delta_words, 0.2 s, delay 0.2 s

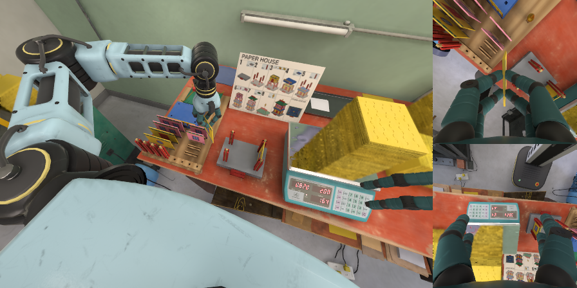R 360 286 39, 0 100 0, -98 0 22, 112, tips 19 -66 131, 19 66 131, -19 66 131, -19 -66 131. L -35 424 345, -3 100 0, 90 3 44, 0, tips 19 5 131, 19 -8 131, -19 -8 131, -19 6 130. Base. Head 25 60. Camera 1481, 0 87 50, 100 0 0

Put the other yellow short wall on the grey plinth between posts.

R tipaway 0t500500500i500500500m500500500r500500500 L right 44 up 9 near 6 cw 21t500479488i500531480m500530480r500473482 B500500500
